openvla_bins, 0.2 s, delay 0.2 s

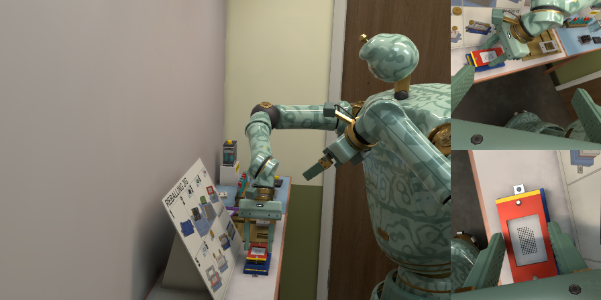R 86 254 1344, -7 98 -18, -99 -5 15, 49. L 224 26 1171, -41 43 81, 66 -47 59, 110. Camera 1307, 2 -97 -22

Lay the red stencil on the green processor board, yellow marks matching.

128 131 129 128 128 128 104 128 128 128 128 128 128 255
